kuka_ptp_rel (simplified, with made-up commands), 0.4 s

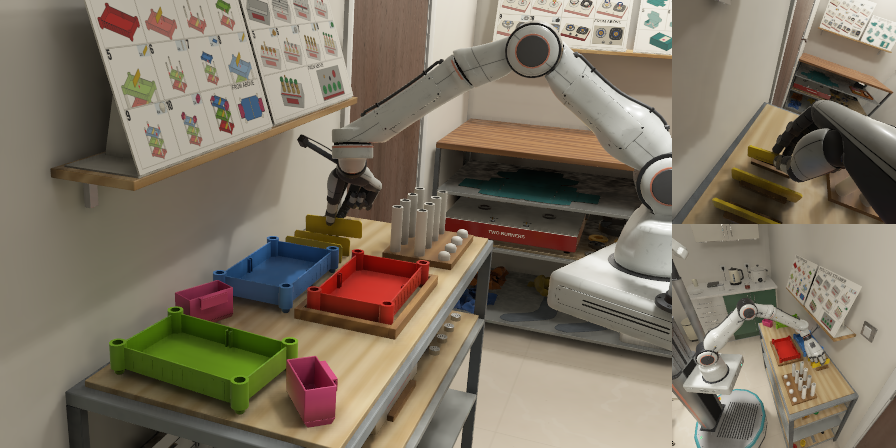R joints -28 44 83 -75 65 121, 766 192 93, 35 4 -94, 36 -93 9, 0, tips 21 57 176, 34 77 178, 9 79 177, -14 58 84, -30 58 76. Torso joints 520. Base. Camera -497 1471 667, 66 -68 -31, -71 -71 3

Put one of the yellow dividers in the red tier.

PTP_REL {A1 -5.57, A2 -12.40, A3 15.22, A4 -3.14, A5 1.39, A6 5.09}
SET_ring({ring_x -0.9, ring_y 0.6, ring_z -2.3})
SET_little({little_x -0.5, little_y 0.7, little_z -1.8})
